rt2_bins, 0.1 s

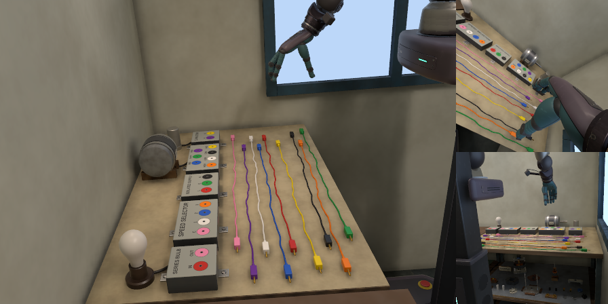R 384 -261 273, 0 0 -100, 100 0 0, 96, tips 15 -12 123, 21 106 124, 4 106 125, -13 107 122, -28 104 102. Base. Camera 600 985 580, 0 -92 -40, -100 3 -8

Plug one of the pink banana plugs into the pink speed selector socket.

0 128 128 123 128 128 128 0 128 128 128 128 128 128 128 128 128 128 128 128 128 128 128 128 128 128
